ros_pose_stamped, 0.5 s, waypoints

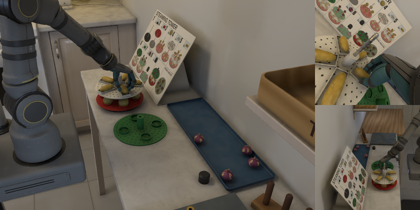R 375 210 92, 0 0 -100, 100 3 0, 20, tips 12 23 105, 18 55 106, 3 56 105. Base. Camera 145 -779 639, 29 80 -53, 94 -34 1
pose: {position: {x: 0.3749, y: 0.2095, z: 0.0922}, orientation: {x: -0.695, y: -0.719, z: 0.000, w: 0.000}}
gripper: {position: 0.0200}
thumb: {thumb_x: 0.0124, thumb_y: 0.0231, thumb_z: 0.1051}
index: {index_x: 0.0181, index_y: 0.0552, index_z: 0.1056}
middle: {middle_x: 0.0035, middle_y: 0.0563, middle_z: 0.1050}
base: {forward: 0.0000, left: 0.0000, turn_left: 0.000}

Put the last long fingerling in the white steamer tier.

pose: {position: {x: 0.3733, y: 0.2099, z: 0.1210}, orientation: {x: -0.730, y: -0.683, z: 0.000, w: 0.000}}
gripper: {position: 0.0323}
thumb: {thumb_x: 0.0124, thumb_y: 0.0150, thumb_z: 0.1051}
index: {index_x: 0.0181, index_y: 0.0639, index_z: 0.1057}
middle: {middle_x: 0.0034, middle_y: 0.0649, middle_z: 0.1051}
base: {forward: 0.0000, left: -0.0001, turn_left: 0.000}
